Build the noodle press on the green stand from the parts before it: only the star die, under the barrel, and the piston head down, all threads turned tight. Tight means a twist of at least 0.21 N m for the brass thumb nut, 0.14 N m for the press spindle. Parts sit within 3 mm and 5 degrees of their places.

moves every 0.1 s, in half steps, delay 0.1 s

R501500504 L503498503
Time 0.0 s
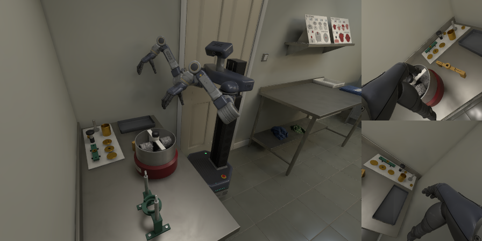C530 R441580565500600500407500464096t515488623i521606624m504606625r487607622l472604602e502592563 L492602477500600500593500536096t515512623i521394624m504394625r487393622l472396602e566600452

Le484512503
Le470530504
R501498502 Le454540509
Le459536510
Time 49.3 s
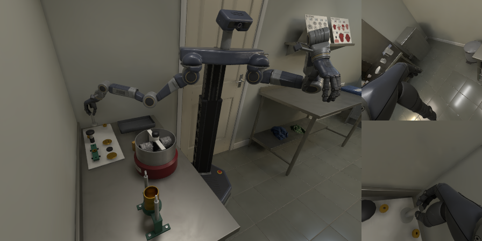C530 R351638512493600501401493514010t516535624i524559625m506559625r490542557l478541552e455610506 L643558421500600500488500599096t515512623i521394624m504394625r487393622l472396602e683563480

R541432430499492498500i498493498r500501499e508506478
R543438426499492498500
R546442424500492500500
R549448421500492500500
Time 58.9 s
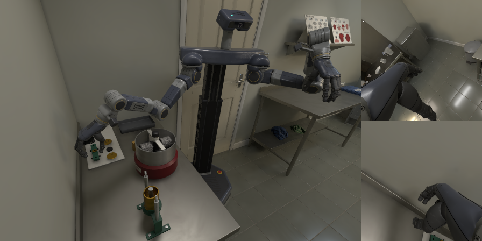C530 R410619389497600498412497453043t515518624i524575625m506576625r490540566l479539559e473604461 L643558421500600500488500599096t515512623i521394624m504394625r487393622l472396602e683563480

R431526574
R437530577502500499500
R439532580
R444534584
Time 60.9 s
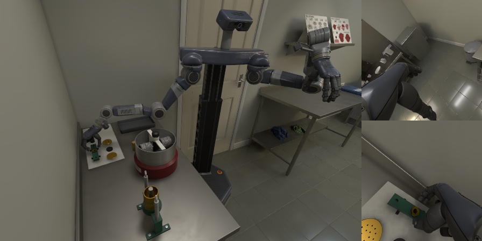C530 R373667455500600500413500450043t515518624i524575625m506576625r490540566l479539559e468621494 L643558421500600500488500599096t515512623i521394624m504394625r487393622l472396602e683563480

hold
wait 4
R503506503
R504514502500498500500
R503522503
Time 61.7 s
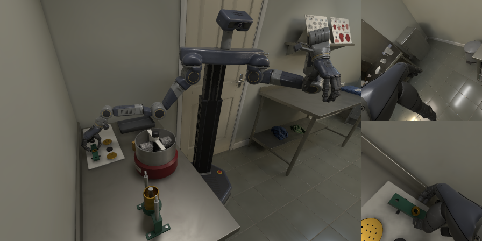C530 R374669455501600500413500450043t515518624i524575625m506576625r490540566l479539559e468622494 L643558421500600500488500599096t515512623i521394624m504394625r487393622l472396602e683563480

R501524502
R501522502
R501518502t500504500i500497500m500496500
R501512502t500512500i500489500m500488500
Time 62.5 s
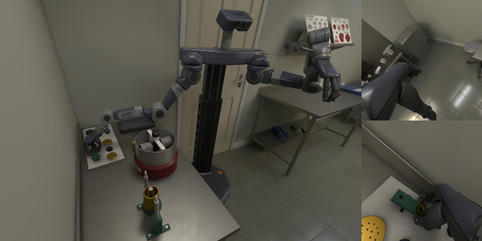C530 R374675455500600500414500450028t515526624i523569625m506569625r490540565l478540559e468622494 L643558422500600500488500599096t515512623i521394624m504394625r487393622l472396602e683563480

Rt504533486i498484495m499485493r500500497
Rt503534486i498481494m499482493r500500497l501501498
Rr500500497l500500498
Rt503533486r500500497l500500498
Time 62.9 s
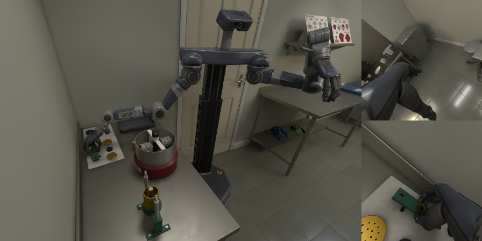C530 R374675455500600500414500450026t515528624i523569625m505568624r490540561l479540555e468622494 L643558421500600500488500599096t515512623i521394624m504394625r487393622l472396602e683563480

Rr500500497l500500498
hold
Rr500501498l500501498
hold
R500490503
R501478502t502533487m500483494r499501498l500501498
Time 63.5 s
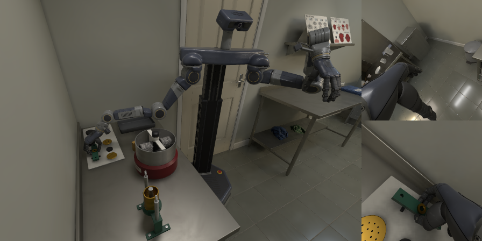C530 R374675455501600500414500450026t515528624i523569625m505568624r490541558l478541552e468622494 L643558421500600500488500599096t515512623i521394624m504394625r487393622l472396602e683563480

R500458500
R503440495
R506422485t503531487i499483495m500484493r500502499
R510412474501502502500t503530488i499484495
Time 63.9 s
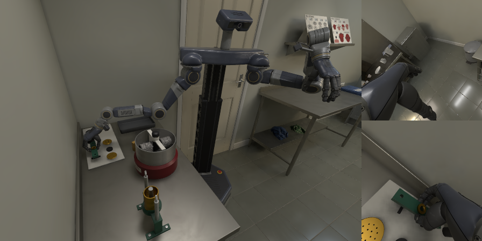C530 R374667454500600500414500450026t514527624i523568625m506568625r490542556l478542551e468622494 L643558421500600500488500599096t515512623i521394624m504394625r487393622l472396602e683563480

R513410459t503529489m500484494
R518414446i498485496m499485494
R524420434t503528489
R527426429
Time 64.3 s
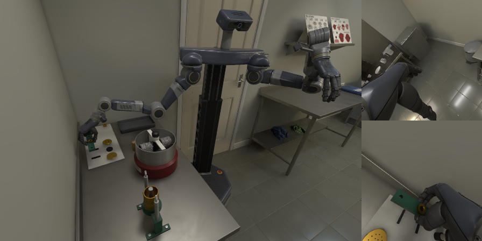C530 R377647443500600501413500451026t514527624i524568625m507568625r490543555l478542551e466617488 L643558421500600500488500599096t515512623i521394624m504394625r487393622l472396602e683563480

R532434425499502498500t503527490i498486496
R537440421m499486495e495474465
R541446420
R545450419
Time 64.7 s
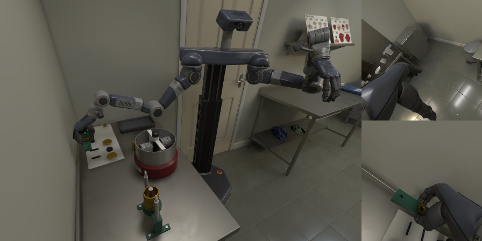C530 R383635428500600500413500451026t514527624i524568625m506568625r490543555l478542551e464613481 L643558421500600500488500599096t515512623i521394624m504394625r487393622l472396602e683563480

R551456420
R555460422
R558462422500502500500
R563466423
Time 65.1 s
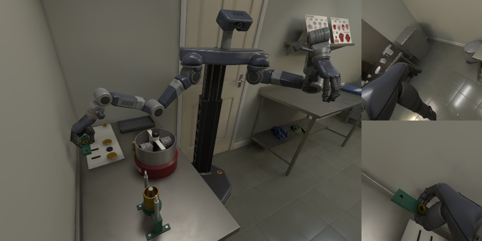C530 R395624407500600500413500452026t514527624i524568625m506568625r490543555l478542551e466606470 L643558421500600500488500599096t515512623i521394624m504394625r487393622l472396602e683563480

R567470427
R571472429498500501500
R577476433
R580480437500502500500
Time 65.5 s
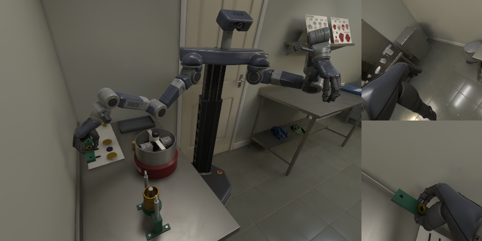C530 R409619390500600500412500452026t514527624i524568625m506568625r490543555l478542551e472602461 L643558421500600500488500599096t515512623i521394624m504394625r487393622l472396602e683563480

R583482440
R587484445
R591488450
R593492453
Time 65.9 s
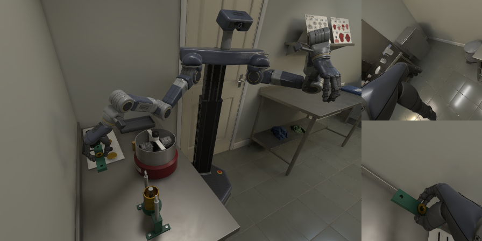C530 R428616377500600500412500453026t514527624i524568625m506568625r490543555l478542551e479600453 L643558421500600500488500599096t515512623i521394624m504394625r487393622l472396602e683563480

R596494456
R598496462500502500500e537490475
R599500466
R597504470
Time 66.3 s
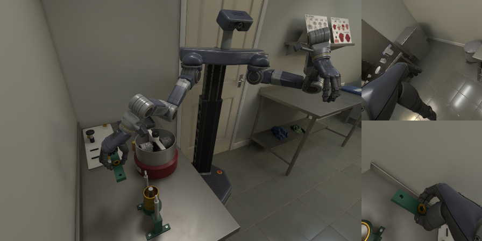C530 R449615366500600500411500454026t514527624i524568625m506568625r490543555l478542551e488599448 L643558421500600500488500599096t515512623i521394624m504394625r487393622l472396602e683563480

R594510476
R589512482
R574516486
R555520491500502500500
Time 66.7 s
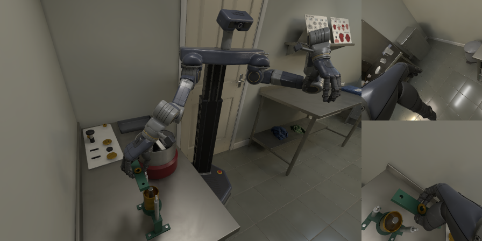C530 R467618361500600500411500454026t514527624i524568625m506568625r490543555l478542551e495600445 L644559421500600500488500599096t515512623i521394624m504394625r487393622l472396602e683563480

R533520496
R517516499
R505508503
hold
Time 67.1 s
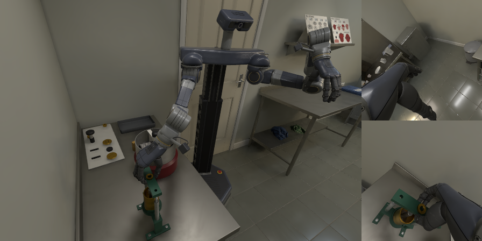C530 R476623359500600500411500455026t514527624i524568625m506568625r490543555l478542551e500601445 L644559421500600500488500599096t515512623i521394624m504394625r487393622l472396602e683563480

hold
hold
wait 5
R498500501
R498502501t504527490
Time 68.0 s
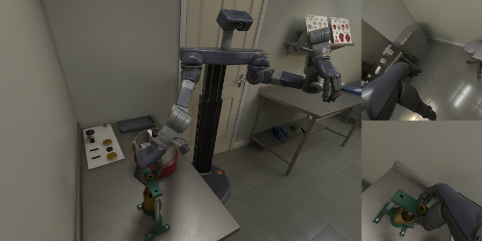C530 R476623359500600500411500455026t514527624i524568625m506568625r490543555l478542551e499601445 L644559421500600500488500599096t515512623i521394624m504394625r487393622l472396602e683563480

R498506501
R500510503
R500512503
R500512503
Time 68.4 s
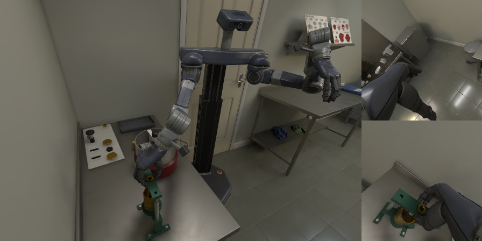C530 R475625359500600500411500455026t515527624i524568625m506568625r490543555l478542551e500602445 L644559421500600500488500599096t515512623i521394624m504394625r487393622l472396602e683563480

R500516503
R500520503
R500522503
R500518503
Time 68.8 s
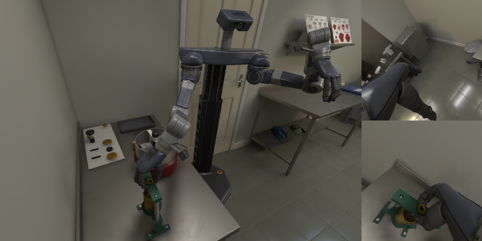C530 R475629359500600500411500455026t515527624i524568625m506568625r490543555l478542551e500604446 L644559421500600500488500599096t515512623i521394624m504394625r487393622l472396602e683563480

R500514503i497485495
R500508503
hold
hold
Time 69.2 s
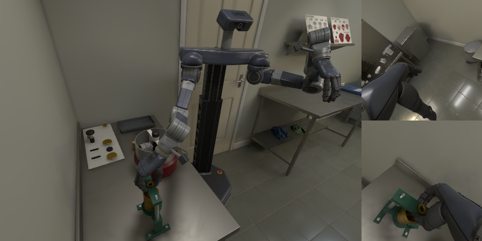C530 R476632359500600500411500455026t515527624i523568625m506568625r490543555l478542551e500605447 L644559421500600500488500599096t515512623i521394624m504394625r487393622l472396602e683563480

R498500504t504529489m500485494
hold
Rt502516496i500492498m500492497
R500498503t499500500i500500501m499500500
Rt500499500i500502500m500502500
R500498503t500498500i499503500m500503500
R500494503t500497500i500503500m500503500
